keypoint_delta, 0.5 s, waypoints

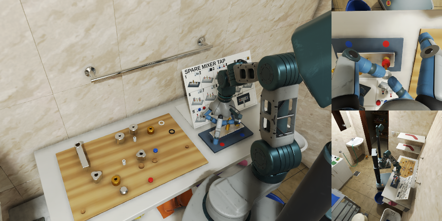R 253 818 813, 0 100 0, -96 0 27, 13, tips 0 -16 127, 102 0 153, 0 16 127, -102 0 153. Base. Camera 916, 1 67 74, 100 -2 0

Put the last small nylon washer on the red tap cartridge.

R500502500489501504515501497t500502499i500500500m500497498r500500500 B500500500
